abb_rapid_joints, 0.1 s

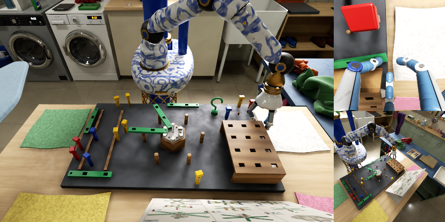R joints -50 51 5 77 -14 48 3, 432 456 42, 15 2 -99, 51 86 9, 38, tips 0 -27 147, 23 14 147, -23 14 146. Torso joints 532. Base. Camera 966 90 614, -73 -2 -69, -2 100 -1
MoveAbsJ [-50.1,50.7,5.4,76.8,-14.1,47.5,3.4], vmax, fine, tool0;
g_MoveTo 37.6;
Set_thumb [0.0,-26.5,146.7];
Set_index [23.0,13.9,146.7];
Set_middle [-23.2,13.7,146.2];
Set_torso [532.3];
Set_base [0.0,0.0,0.0];

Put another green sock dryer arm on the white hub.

MoveAbsJ [-51.4,52.7,5.5,72.8,-14.0,49.6,4.1], vmax, fine, tool0;
g_MoveTo 38.3;
Set_thumb [0.0,-26.7,146.8];
Set_index [22.7,14.0,146.8];
Set_middle [-23.3,13.7,146.1];
Set_base [-0.1,0.1,0.0];
